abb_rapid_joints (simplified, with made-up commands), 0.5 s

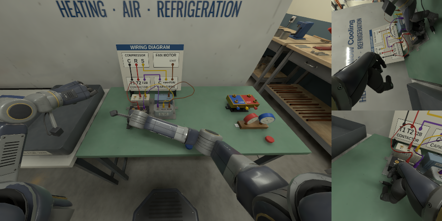R joints -11 53 -64 73 17 -65 85, 507 211 25, 0 45 -89, 100 1 0, 17, tips 17 25 106, 17 70 108, 6 43 74, -10 40 66, -22 39 59. L joints 84 58 -59 111 75 -60 -70, 520 358 233, 77 30 -57, -43 89 -12, 15, tips 17 -26 107, 17 -68 108, 6 -44 74, -10 -40 66, -22 -39 59. Torso joints 530. Base. Camera 112 0 570, 67 -2 -74, -2 -100 0
T_ROB_R: MoveAbsJ [-11.2,53.2,-64.2,72.9,16.6,-65.4,84.8], v10, fine, tool0;
T_ROB_R: g_MoveTo 16.7;
T_ROB_R: Set_thumb [17.0,24.8,106.2];
T_ROB_R: Set_index [17.3,69.6,107.7];
T_ROB_R: Set_middle [5.9,43.4,74.0];
T_ROB_R: Set_ring [-9.6,40.1,65.9];
T_ROB_R: Set_little [-21.5,39.1,59.3];
T_ROB_L: MoveAbsJ [83.8,58.2,-58.6,111.3,75.2,-60.2,-70.1], v10, fine, tool0;
T_ROB_L: g_MoveTo 15.1;
T_ROB_L: Set_thumb [17.3,-25.6,106.8];
T_ROB_L: Set_index [17.1,-67.7,108.3];
T_ROB_L: Set_middle [6.5,-43.8,74.0];
T_ROB_L: Set_ring [-9.8,-40.0,66.3];
T_ROB_L: Set_little [-21.7,-39.0,59.4];
Set_torso [530.0];
Set_base [0.0,0.0,0.0];

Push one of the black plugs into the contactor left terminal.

T_ROB_R: MoveAbsJ [-11.0,51.8,-64.7,71.3,16.7,-62.3,83.1], v20, fine, tool0;
T_ROB_R: Set_thumb [16.9,24.9,106.5];
T_ROB_R: Set_index [17.3,69.3,107.1];
T_ROB_R: Set_middle [5.8,43.4,73.6];
T_ROB_R: Set_ring [-9.6,40.5,65.6];
T_ROB_R: Set_little [-21.4,39.1,59.3];
T_ROB_L: g_MoveTo 14.9;
T_ROB_L: Set_thumb [17.1,-25.7,107.0];
T_ROB_L: Set_index [16.8,-67.6,108.2];
T_ROB_L: Set_middle [6.5,-43.8,74.1];
T_ROB_L: Set_ring [-9.8,-40.0,66.4];
T_ROB_L: Set_little [-21.6,-38.9,59.3];
Set_base [0.0,-0.1,0.0];
